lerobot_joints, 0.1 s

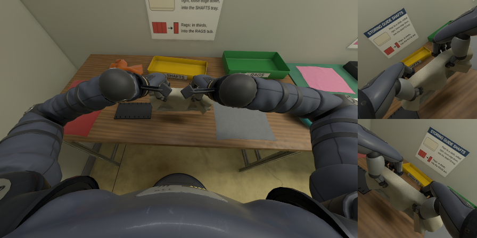R joints 73 37 -71 138 40 -90 81, 439 -35 1002, 16 20 -97, 96 21 21, 5, tips 17 41 122, 21 63 125, 4 58 124, -12 57 122, -28 60 109. L joints 59 41 -55 140 40 -92 70, 440 73 1001, 16 -21 -97, -96 21 -20, 10, tips 15 -34 124, 21 -61 125, 4 -57 125, -13 -53 122, -27 -55 109. Torso joints 655. Base. Head 3 58. Camera 118 4 1352, 53 3 -85, 5 -100 0
{"right_j1.pos": 73.1, "right_j2.pos": 37.1, "right_j3.pos": -70.5, "right_j4.pos": 138.0, "right_j5.pos": 39.8, "right_j6.pos": -90.2, "right_j7.pos": 81.2, "right_grip.pos": 5, "right_thumb_x.pos": 16.6, "right_thumb_y.pos": 40.5, "right_thumb_z.pos": 122.2, "right_index_x.pos": 21.0, "right_index_y.pos": 63.3, "right_index_z.pos": 124.8, "right_middle_x.pos": 4.1, "right_middle_y.pos": 57.9, "right_middle_z.pos": 123.8, "right_ring_x.pos": -12.3, "right_ring_y.pos": 56.8, "right_ring_z.pos": 121.9, "right_little_x.pos": -27.9, "right_little_y.pos": 59.6, "right_little_z.pos": 108.8, "left_j1.pos": 59.5, "left_j2.pos": 41.0, "left_j3.pos": -55.1, "left_j4.pos": 140.4, "left_j5.pos": 40.0, "left_j6.pos": -91.9, "left_j7.pos": 69.8, "left_grip.pos": 11, "left_thumb_x.pos": 14.7, "left_thumb_y.pos": -34.0, "left_thumb_z.pos": 124.5, "left_index_x.pos": 20.9, "left_index_y.pos": -61.4, "left_index_z.pos": 125.5, "left_middle_x.pos": 3.9, "left_middle_y.pos": -57.1, "left_middle_z.pos": 125.4, "left_ring_x.pos": -12.8, "left_ring_y.pos": -53.3, "left_ring_z.pos": 121.8, "left_little_x.pos": -27.4, "left_little_y.pos": -55.2, "left_little_z.pos": 109.3, "t1.pos": 654.7, "forward.pos": 0.0, "left.pos": 0.0, "turn_left.pos": 0.0, "pan.pos": 3.0, "tilt.pos": 58.1}

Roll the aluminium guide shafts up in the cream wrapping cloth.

{"right_j1.pos": 73.2, "right_j2.pos": 37.1, "right_j3.pos": -70.5, "right_j4.pos": 138.2, "right_j5.pos": 39.8, "right_j6.pos": -90.2, "right_j7.pos": 81.1, "right_grip.pos": 0, "right_thumb_x.pos": 16.6, "right_thumb_y.pos": 48.8, "right_thumb_z.pos": 119.6, "right_index_x.pos": 20.8, "right_index_y.pos": 55.3, "right_index_z.pos": 122.8, "right_middle_x.pos": 4.1, "right_middle_y.pos": 58.1, "right_middle_z.pos": 123.8, "right_ring_x.pos": -12.3, "right_ring_y.pos": 56.7, "right_ring_z.pos": 121.9, "right_little_x.pos": -27.9, "right_little_y.pos": 59.5, "right_little_z.pos": 108.8, "left_j1.pos": 59.5, "left_j2.pos": 41.0, "left_j3.pos": -55.1, "left_j4.pos": 140.4, "left_j5.pos": 40.2, "left_j6.pos": -92.1, "left_j7.pos": 69.8, "left_grip.pos": 8, "left_thumb_x.pos": 14.7, "left_thumb_y.pos": -36.4, "left_thumb_z.pos": 123.9, "left_index_x.pos": 20.9, "left_index_y.pos": -59.6, "left_index_z.pos": 124.8, "left_middle_x.pos": 3.9, "left_middle_y.pos": -57.9, "left_middle_z.pos": 124.8, "left_ring_x.pos": -12.8, "left_ring_y.pos": -53.2, "left_ring_z.pos": 121.8, "left_little_x.pos": -27.3, "left_little_y.pos": -55.1, "left_little_z.pos": 109.3, "t1.pos": 654.8, "forward.pos": -8.6, "left.pos": 0.0, "turn_left.pos": 0.0, "pan.pos": 3.0, "tilt.pos": 58.0}
